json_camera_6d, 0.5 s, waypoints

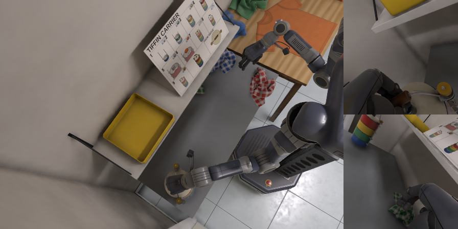R 403 -259 1348, -6 42 91, -90 37 -24, 59, tips 15 10 124, 24 84 125, 7 84 125, -10 40 66, -21 40 60. L 24 309 1168, 13 34 93, 98 -17 -7, 0, tips 16 -46 122, 24 -50 125, 5 -38 117, -10 -43 56, -22 -42 51. Base. Camera 1484, -13 -34 -93
{"right": {"position": [0.403, -0.259, 1.348], "rotation": [0.439, 0.827, -0.353, -0.896, 0.375, -0.237], "gripper": 0.059, "thumb": [0.015, 0.010, 0.124], "index": [0.024, 0.084, 0.125], "middle": [0.007, 0.084, 0.125], "ring": [-0.010, 0.040, 0.066], "little": [-0.021, 0.040, 0.060]}, "left": {"position": [0.024, 0.309, 1.168], "rotation": [-0.136, -0.926, 0.353, 0.982, -0.172, -0.072], "gripper": 0.000, "thumb": [0.016, -0.046, 0.122], "index": [0.024, -0.050, 0.125], "middle": [0.005, -0.038, 0.117], "ring": [-0.010, -0.043, 0.056], "little": [-0.022, -0.042, 0.051]}, "base": [0.000, 0.000, 0.000]}

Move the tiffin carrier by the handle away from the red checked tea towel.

{"right": {"position": [0.404, -0.260, 1.347], "rotation": [0.439, 0.826, -0.353, -0.896, 0.374, -0.239], "gripper": 0.059, "thumb": [0.015, 0.010, 0.124], "index": [0.024, 0.083, 0.125], "middle": [0.007, 0.083, 0.125], "ring": [-0.010, 0.040, 0.065], "little": [-0.021, 0.040, 0.060]}, "left": {"position": [0.024, 0.305, 1.163], "rotation": [-0.136, -0.926, 0.353, 0.983, -0.171, -0.070], "gripper": 0.000, "thumb": [0.016, -0.070, 0.109], "index": [0.016, -0.026, 0.111], "middle": [0.004, -0.029, 0.109], "ring": [-0.011, -0.043, 0.056], "little": [-0.022, -0.042, 0.051]}, "base": [0.000, 0.000, 0.000]}
